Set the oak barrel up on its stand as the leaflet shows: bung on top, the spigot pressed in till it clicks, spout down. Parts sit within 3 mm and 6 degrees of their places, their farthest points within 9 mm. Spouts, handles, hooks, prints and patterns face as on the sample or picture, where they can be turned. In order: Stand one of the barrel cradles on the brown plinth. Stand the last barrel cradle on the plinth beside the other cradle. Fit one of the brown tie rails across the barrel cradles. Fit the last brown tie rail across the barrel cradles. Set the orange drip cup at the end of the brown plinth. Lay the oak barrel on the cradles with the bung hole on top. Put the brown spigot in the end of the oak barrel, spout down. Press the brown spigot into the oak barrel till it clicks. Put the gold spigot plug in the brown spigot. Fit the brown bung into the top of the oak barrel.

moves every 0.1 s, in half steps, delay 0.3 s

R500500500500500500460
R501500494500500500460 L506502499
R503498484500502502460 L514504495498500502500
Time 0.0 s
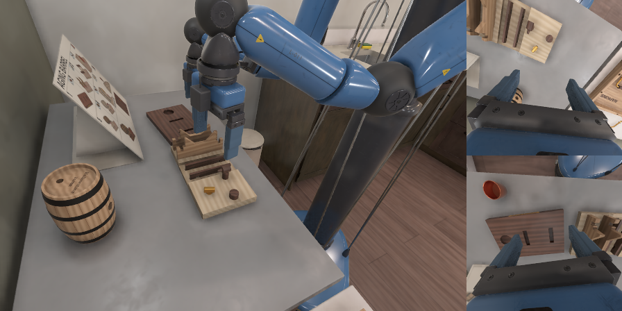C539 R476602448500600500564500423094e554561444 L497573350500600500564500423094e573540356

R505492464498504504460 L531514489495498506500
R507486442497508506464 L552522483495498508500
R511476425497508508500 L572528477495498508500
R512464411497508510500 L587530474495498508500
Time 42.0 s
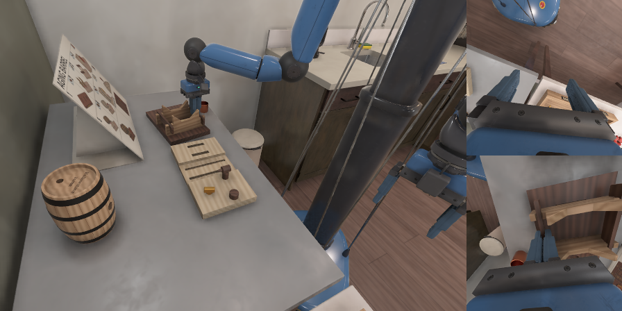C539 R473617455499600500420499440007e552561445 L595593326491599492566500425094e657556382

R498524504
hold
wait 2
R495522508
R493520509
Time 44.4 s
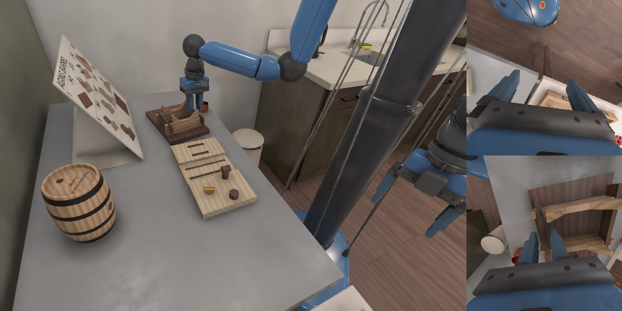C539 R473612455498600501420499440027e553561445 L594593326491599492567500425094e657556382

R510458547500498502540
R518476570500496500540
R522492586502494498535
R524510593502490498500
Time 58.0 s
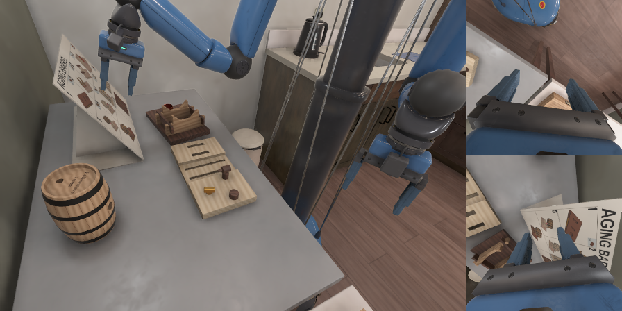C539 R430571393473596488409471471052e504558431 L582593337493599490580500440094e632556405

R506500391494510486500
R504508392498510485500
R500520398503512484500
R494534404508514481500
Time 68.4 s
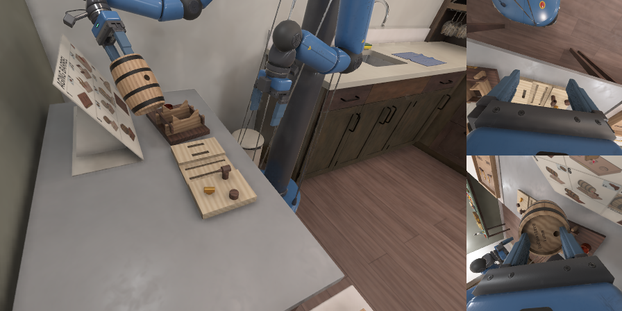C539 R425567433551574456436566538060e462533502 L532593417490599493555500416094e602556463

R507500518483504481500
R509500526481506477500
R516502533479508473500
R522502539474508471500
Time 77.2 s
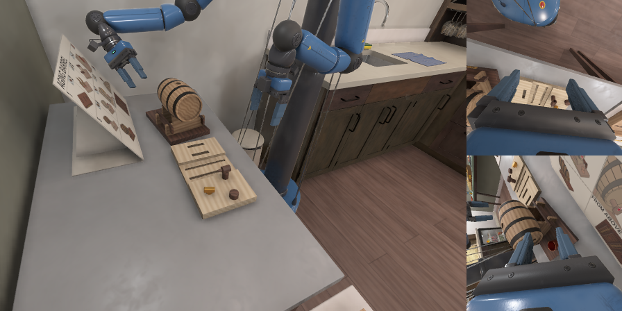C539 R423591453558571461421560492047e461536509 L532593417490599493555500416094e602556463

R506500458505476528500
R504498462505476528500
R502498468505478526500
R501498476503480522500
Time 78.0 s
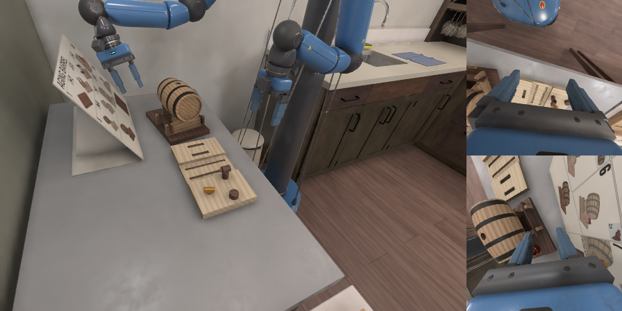C539 R424590438535592484410529467047e467534496 L532593416490599493555500416094e602556463

R500500500
hold
hold
hold
B499505501
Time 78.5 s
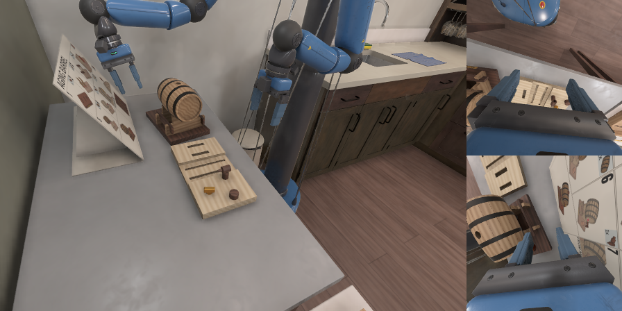C539 R424590437533593486410526464047e467534495 L532593417490599493555500416094e602556463

B497514503
B495523505
B494530506
B493537507
B492542509
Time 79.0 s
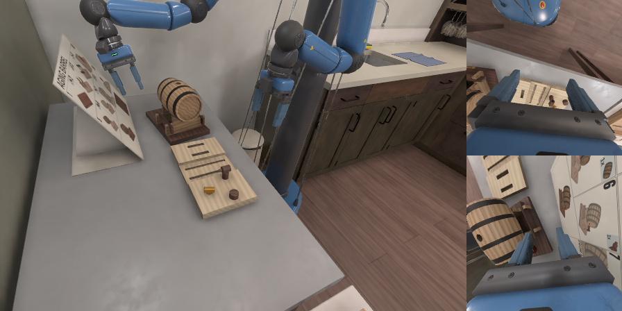C539 R427590433533593486411526463047e471534491 L535593413490599493556499417094e606556459

B491546510
B490548510
B490548510
B490548510
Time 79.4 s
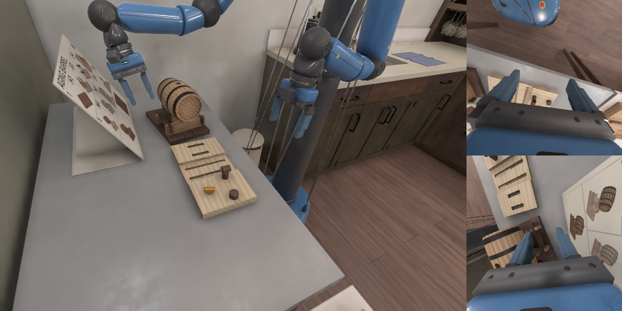C539 R440590418533593487412526461047e480534480 L549593400490599493558500418094e616556450

B490546510
B491543509
B492538508
B494533507
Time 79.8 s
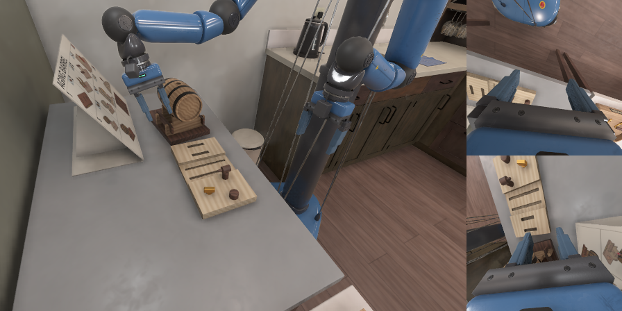C539 R460590396534593488413526458047e499534457 L569593382490599493560500420094e636556433

B495525505
B497517504
B498509502
hold
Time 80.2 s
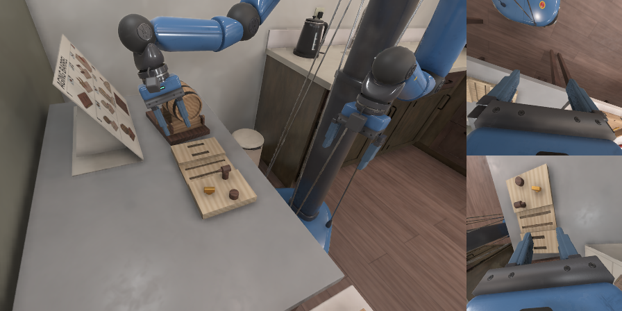C539 R473590382534594489414526457047e511534444 L583593371490599493562501422094e648556424

R496500504
hold
hold
hold
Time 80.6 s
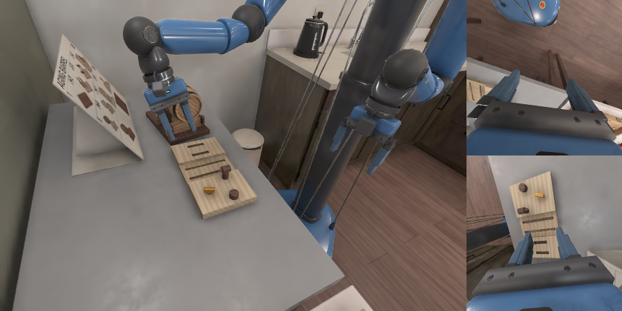C539 R475590381534593489414526456047e512534443 L584593370490599493562500422094e650556422

hold
R504500498500498502500
R502502500500494506500
R504502502502488512500
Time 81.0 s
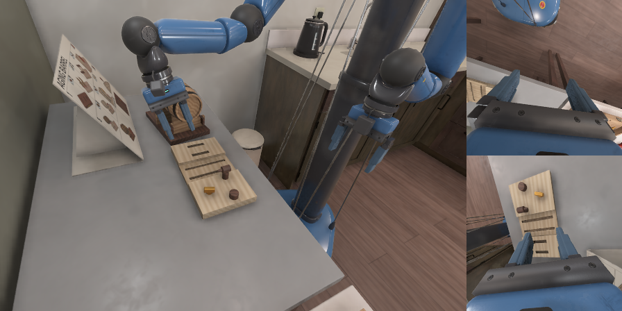C539 R475590381534593489414526456047e512534443 L584593370490599493562500422094e650556422

R506502498501484516500
R510502494501478520500
R512502492501476524500
R512500492501474526500
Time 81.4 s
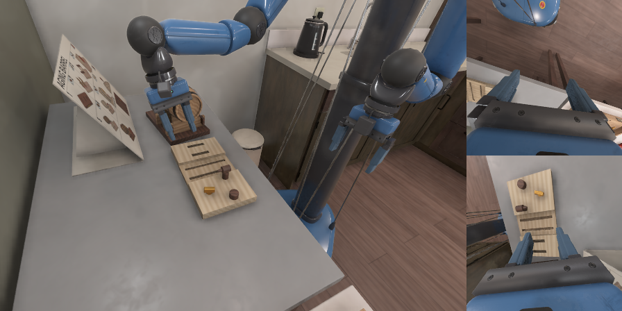C539 R476591380527596492416519449047e516536442 L584593370491599493562500422094e650556422

R512500492501474526500
R512498492503476528500
R512498492503476528500
R512498494503476526500
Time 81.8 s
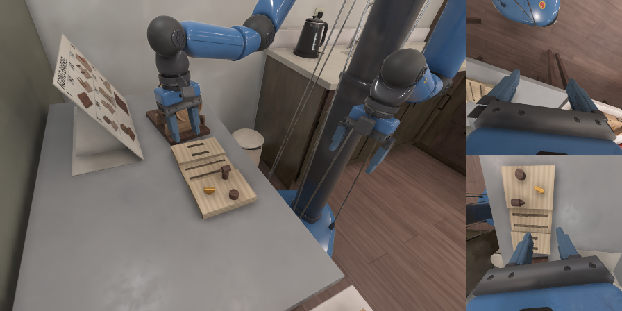C539 R478591379509600496425505434047e523540443 L584593370490599493562500422094e650556422

R512496494503476526500
R514494495503476526500
R516494497503476528500
R516494497503476528500
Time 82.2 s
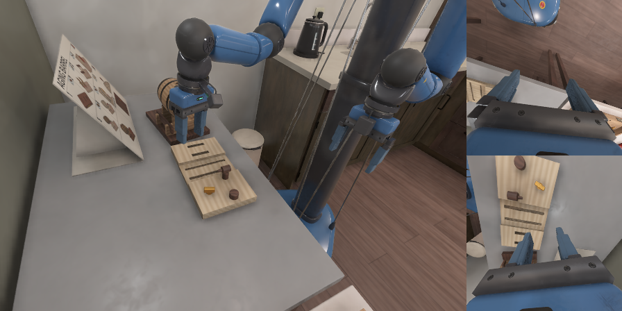C539 R481590377489599498439492421047e531545444 L584593370491599493562500422094e650556422

R514494497505476528500
R514494499505476528500
R516494501505478528500
R518494499505478526500
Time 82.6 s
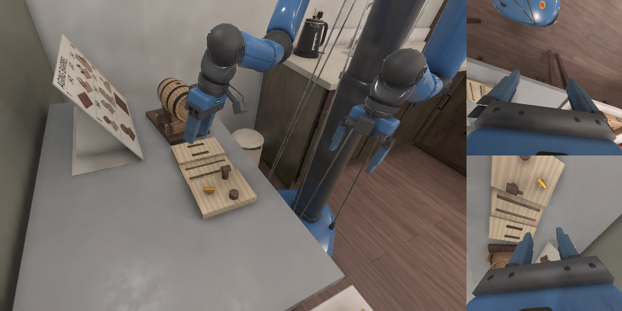C539 R484589376468595497457483411047e539549447 L584593370490599493562500422094e650556422

R518496499505478526500
R518498501505478528500
R518498503507476528500
R520502501507476528500
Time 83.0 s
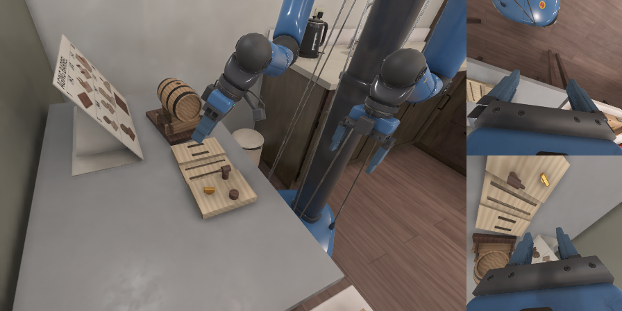C539 R488588376450586494477480405047e546554453 L584593370490599493562500422094e650556422

R522506501505478526500
R522510501505476526500
R524514499507476526500
R526522499507474526500
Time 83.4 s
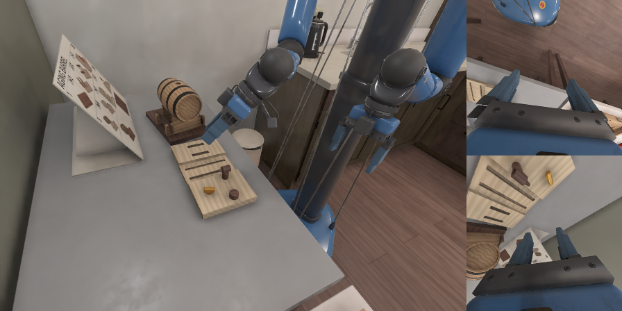C539 R492588376435575487499482402047e552557460 L584593370490599493562500422094e650556422

R528530501507474524500
R532540503507472520500
R534546503507472518500
R534550503507474516500
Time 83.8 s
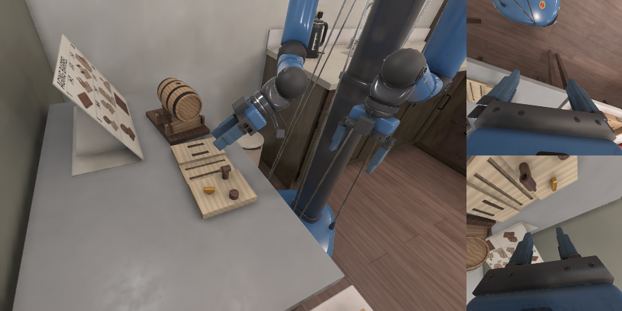C539 R498593376425562477521489403047e556560468 L584593370490599493562500422094e650556422

R530548503506476512500
R522538505504482508500
R514524505504490504500
R506510502
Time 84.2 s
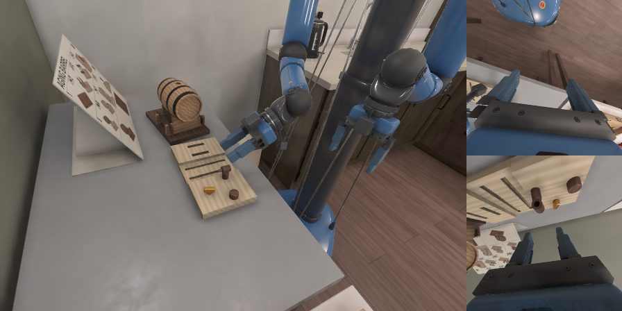C539 R505603377423554465541498409047e559561476 L584593370490599493562500422094e650556422

R502502500
hold
hold
hold
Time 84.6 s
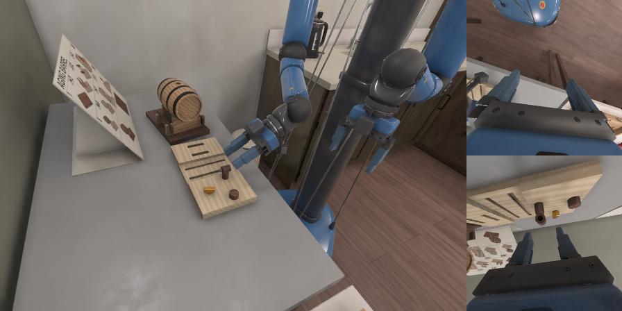C539 R507607378424553462545500411047e559561478 L584593370490599493562500422094e650556422

hold
R498498500
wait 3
R500508502
R498518502
R494532500
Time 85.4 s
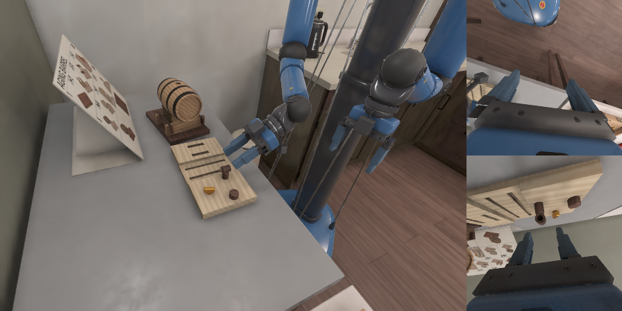C539 R507607377424553462545500411047e559561478 L584593370490599493562500422094e650556422

R490540498
R484538495
R480530491
R484518491
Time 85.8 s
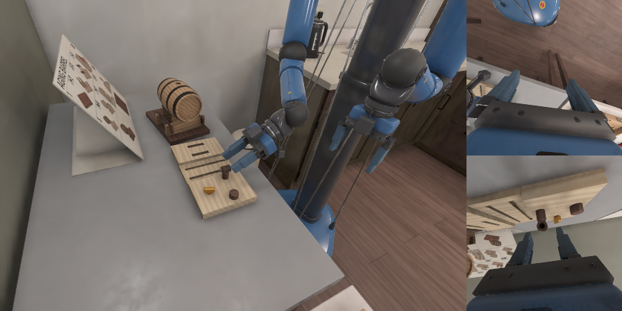C539 R505613377424553462545500411047e559561476 L584593370490599493562500422094e650556422

R488508496
R494504500
R500500500498500500500
hold
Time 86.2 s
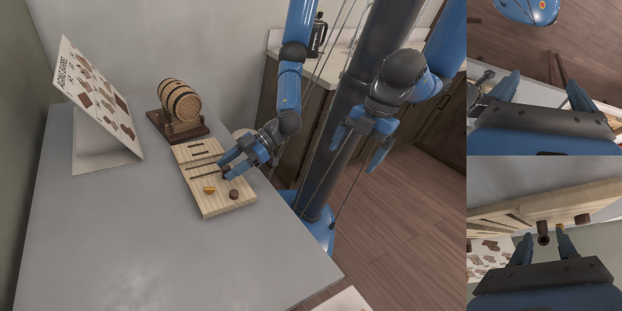C539 R502618376424553462545500410047e558561473 L584593370490599493562500422094e650556422

R500500500500500500460
R500500500500500500460
R500500500500500500460
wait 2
R500498500500500500468
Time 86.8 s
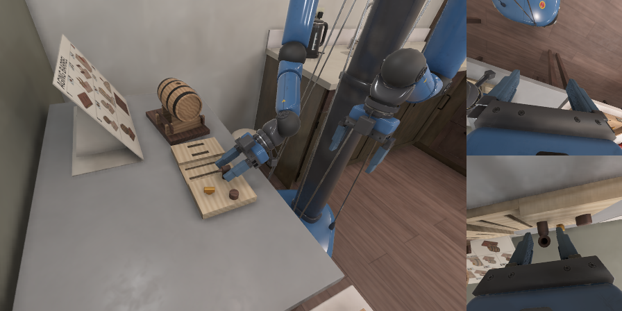C539 R502618376424553462545500410047e558561473 L584593370490599493562500422094e650556422

hold
hold
hold
hold
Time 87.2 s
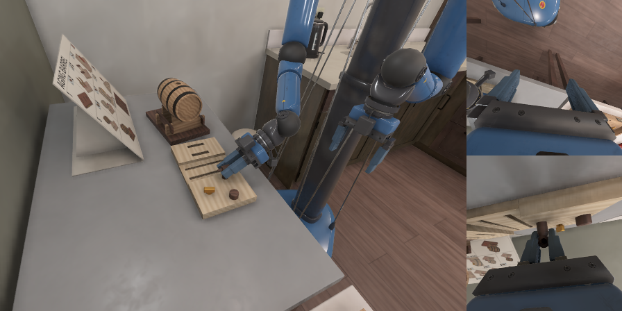C539 R502618376424553462545500411020e558561473 L584593370490599493562500422094e650556422

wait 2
R500496500
R500490500
R500480500
R500470500
R498462502500502500500 L498500502
R494458504500504500500 L496502504502498500500
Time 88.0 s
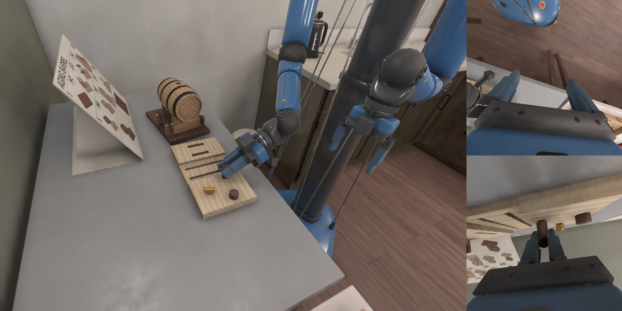C539 R502616376424553462545500411020e558561474 L584593370490599493562500422094e650556422

R480452507498508496500 L482506507506494500500
R462448513496514492500 L465510515510490500460
R439452522496522488500 L443516524516484499460
R423458527497528484500 L427522533522480499460
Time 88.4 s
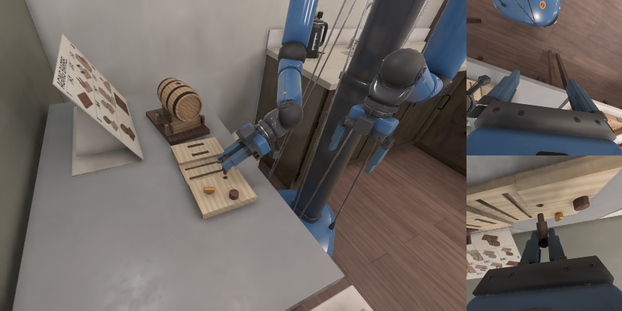C539 R501608376424553463543499410020e558561475 L583593370491599494563501423094e649556421

R413468533497530480500 L415526539526476499500
R411478539497530478500 L408526543526474499500
R410486543497528476500 L408524545526474499460
R412490547495528476500 L408520545526474499460
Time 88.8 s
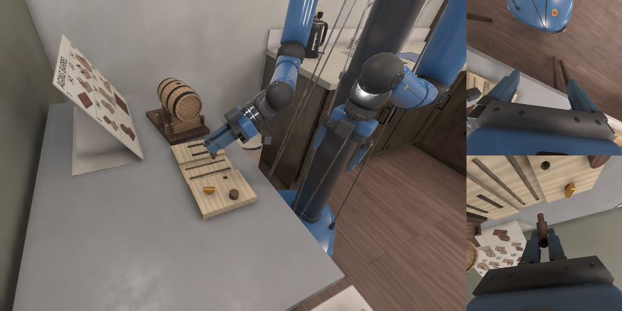C539 R487598381425561475526493404020e554560472 L570598376491599506573510432089e640560410

R414496551495528474500 L410518545526474499460
R414498555495526474500 L410518545526474499462
R416500559493524474500 L412516545528474499500
R418502563493524472500 L416512543528472499500
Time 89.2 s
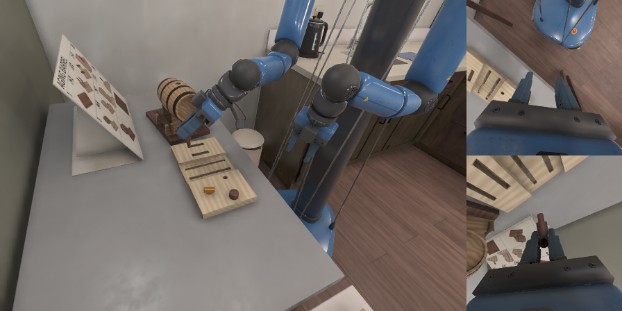C539 R467595391433573488503487401020e546558466 L550603386491597523585520451031e626562402

R422502567491524472500 L420510541526472499500
R425500571489524474500 L422508541526474499500
R429500575489522474500 L425506539526474499500
R433498578489522474500 L427504537526472497500
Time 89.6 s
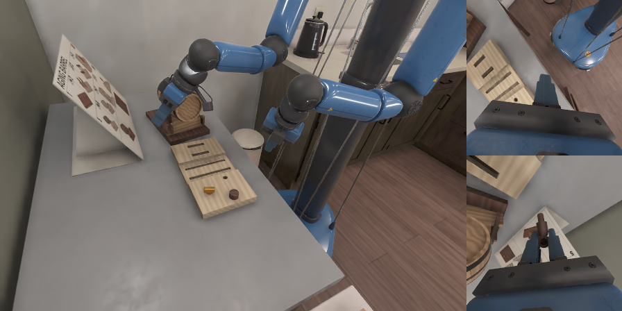C539 R448595404449586495481483403020e533554463 L531606396486591539593526474000e613561398

R439498582487522476500 L431502536526472497500
R445498586485520475500 L433500534526474499500
R451498590485520475500 L435498530526474499500
R459498593483520473500 L437498530526472497500
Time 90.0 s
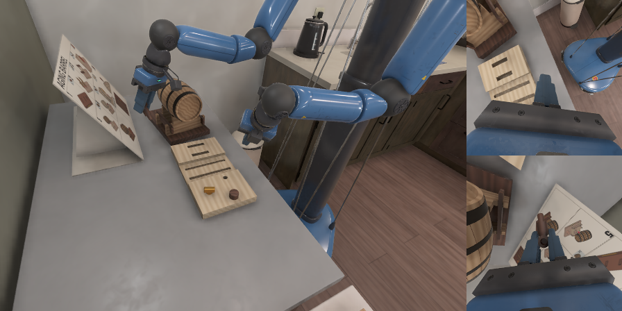C539 R433596421466594494461481410020e519549466 L515608404479582553597526498000e603559395

R469498595483520473500 L441498528526472497500
R475496595483520475500 L441496526526474497500
R485498592481520475500 L443496524526474497500
R495502590481518473500 L445496522526472497500
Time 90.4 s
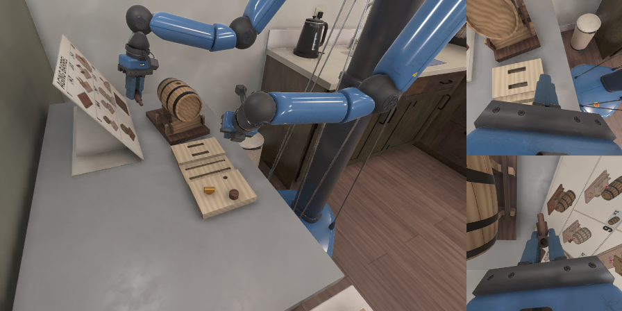C539 R423596441484598486444479420020e507543474 L501608411470571563595521522000e595557394

R509506582481516473500 L449496522524472495500
R521510575481516471500 L451496522522474495500
R540518561483512469500 L455498524520478497500
R554526546485508469500 L459498527516482497500
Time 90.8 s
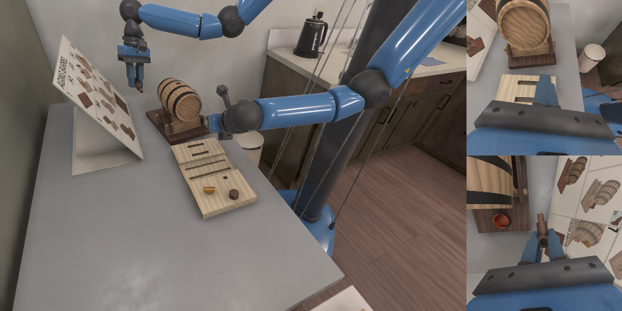C539 R420596461500596473429481432020e499538485 L488607417458559569589511544000e588554394

R565536524489504470500 L467498525510488498500
R568538506493502472500 L475498523506494500500
R560534492497500480500 L485500517
R547528486498498488500 L492500510500498500500
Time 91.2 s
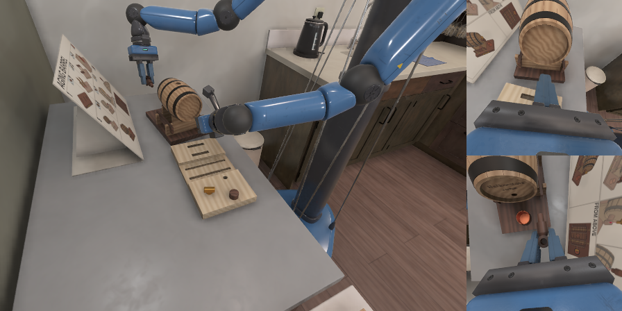C539 R429601473519590460420490440020e497537492 L479607422450551570581501558000e583552395

R527516485
R512508488500500498500 L500498502500500500500
R504502494
hold
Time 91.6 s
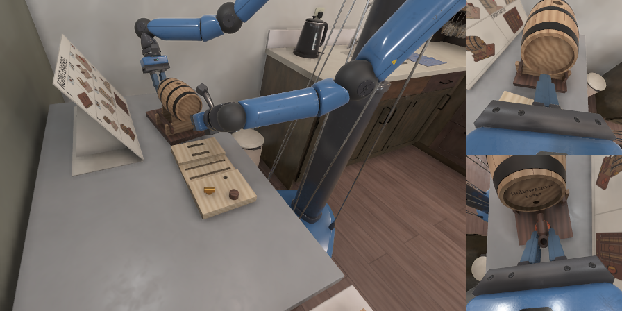C539 R441608472531585458420499440020e501540492 L475607426448550569580500560000e581551395

hold
hold
R504498496 L500500502
R506496492 L498500504
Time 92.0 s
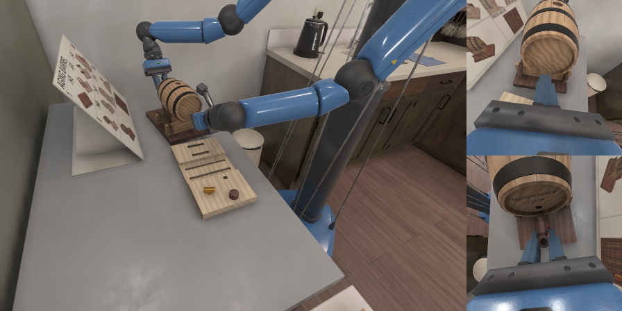C539 R442609471531585458420500440020e501540491 L475606426448550569580500560000e580550396

R508496490 L498500506
R506496492 L498500506
R506498492 L496500506
R506500492 L494500506
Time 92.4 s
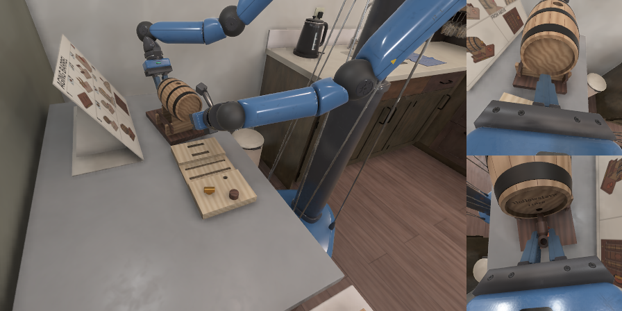C539 R443608469531585458420500440020e503542491 L475607427448550569580500560000e580550396

R506500490 L494500506
R506500490 L496498506502500502500
R508498490 L496498506
R508498490 L496500508
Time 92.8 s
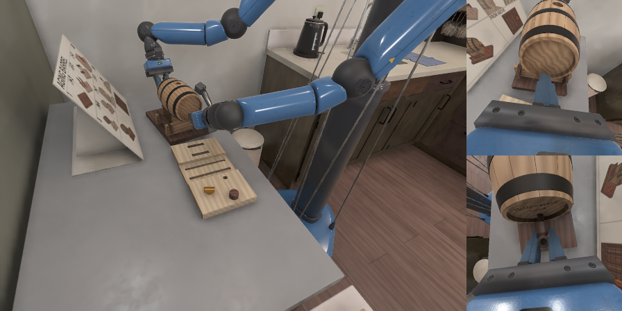C539 R444608467531585458420500440020e505543490 L474607428448550569580500560000e578549396

R506500492 L496500508
R504500496 L498500506
L498500506
L498500504
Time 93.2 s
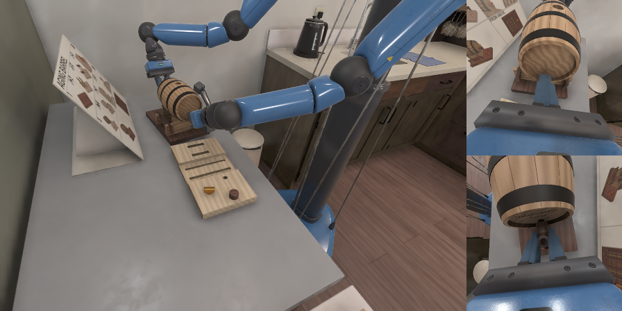C539 R446608465531585458420500440020e506544489 L473607430448549570580500560000e577549396

hold
R500498500502500500500
hold
hold
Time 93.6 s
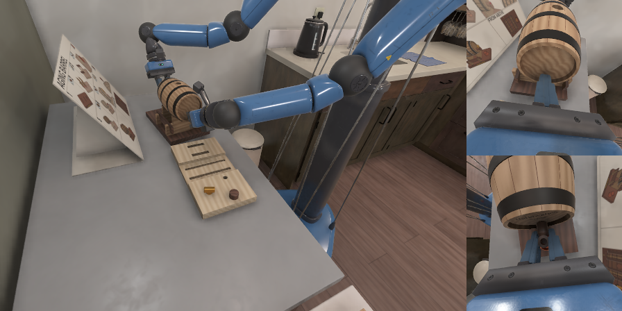C539 R446608465531585458420500440020e506544489 L472607430448549570580500560000e577548397

R500500500500500500510
hold
hold
hold
hold
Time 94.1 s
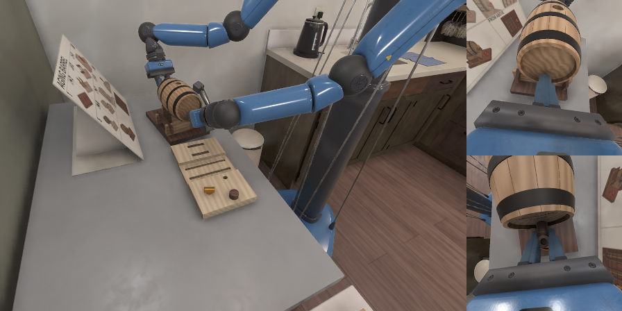C539 R446608465531585459420500440020e506544489 L472607430448549570580500560000e577548397

hold
R500496502
R491488516
R481482527
R477488531
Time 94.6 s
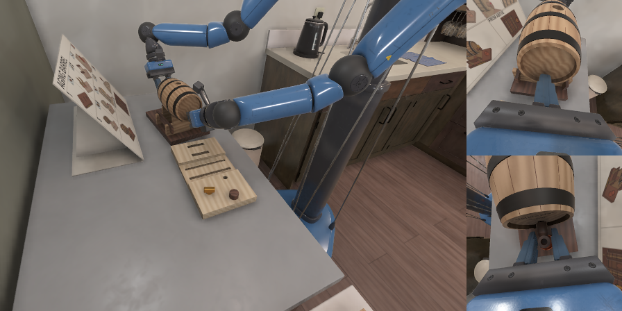C539 R446608465531585459420500440030e506544489 L472607430448549570580500560000e577548397

R479496525
R489500516
hold
R500498500
